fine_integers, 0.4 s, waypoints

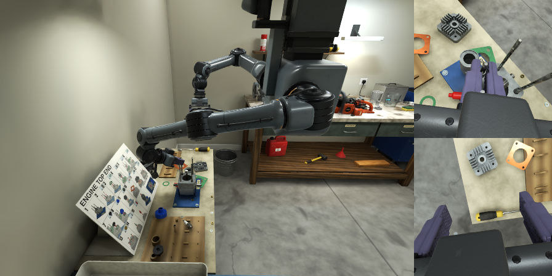R 398 -325 301, 0 26 -96, 100 0 0, 94. L 487 -30 191, -59 -57 -57, -70 72 0, 9. Base. Camera 354 830 772, 0 -89 -46, -100 0 0
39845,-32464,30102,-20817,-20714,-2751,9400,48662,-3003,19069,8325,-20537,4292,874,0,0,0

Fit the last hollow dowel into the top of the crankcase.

39847,-32455,30123,-20816,-20712,-2760,9400,48657,-2984,14686,8338,-20556,4292,561,-4,7,-4
